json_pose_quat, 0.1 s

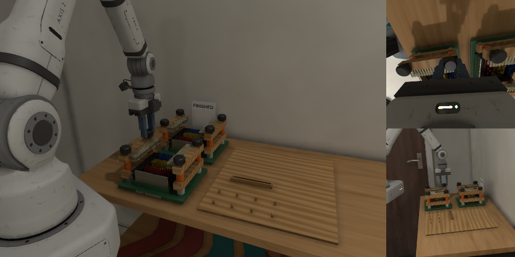R 476 215 129, 1 0 -100, 96 27 1, 30. Camera -41 -498 491, 66 65 -38, 69 -72 -2
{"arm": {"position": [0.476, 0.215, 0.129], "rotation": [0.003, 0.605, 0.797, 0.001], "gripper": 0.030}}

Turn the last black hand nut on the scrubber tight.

{"arm": {"position": [0.476, 0.214, 0.129], "rotation": [0.002, 0.776, 0.630, 0.005], "gripper": 0.001}}
